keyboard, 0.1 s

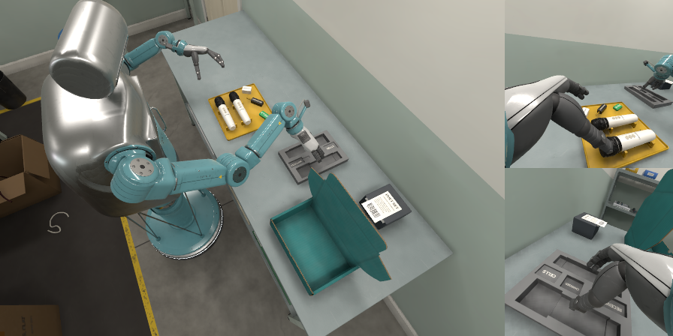R 221 870 547, 38 91 19, 44 0 -90, 75, tips 15 2 125, 21 92 125, 4 92 125. L -209 774 902, 45 64 -63, -87 16 -46, 96, tips 15 12 123, 21 -106 124, 4 -106 125. Base. Camera 939, -3 88 47, 100 3 0

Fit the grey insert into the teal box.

R> f1 s1
